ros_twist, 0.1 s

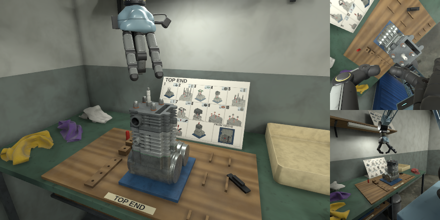R 666 -65 355, 1 -1 -100, -71 -70 0, 22, tips 0 -23 158, 30 125 157, 0 22 160, -30 123 159. Base. Camera 204 -407 442, 82 45 -35, 48 -88 -1

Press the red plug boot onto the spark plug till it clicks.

twist: {linear: {x: 0.161, y: 0.233, z: -0.067}, angular: {x: 0.02, y: 0.00, z: 0.02}}
gripper: {position: 0.022}
thumb: {thumb_x: 0.000, thumb_y: 0.000, thumb_z: 0.000}
index: {index_x: 0.000, index_y: 0.000, index_z: 0.000}
middle: {middle_x: 0.000, middle_y: 0.000, middle_z: 0.000}
ring: {ring_x: 0.000, ring_y: 0.006, ring_z: -0.010}
cmd_vel: {linear: {x: 0.000, y: 0.000}, angular: {z: 0.00}}
